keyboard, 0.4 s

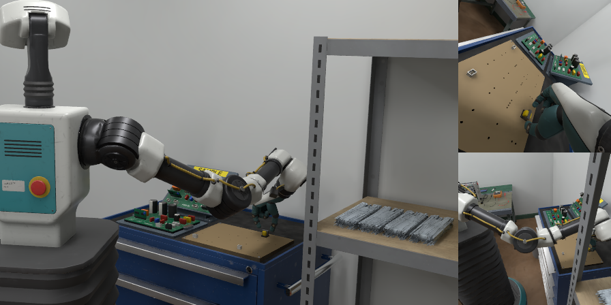R 131 554 1770, 7 98 17, -82 -3 57, 20, tips 15 22 124, 15 72 126, 7 44 74, -10 40 66, -21 39 59. Base. Camera 590, 0 18 98, 100 -3 0

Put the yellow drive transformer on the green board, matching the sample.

> f8 x13 thumb 0 3 0 index 1 -7 0
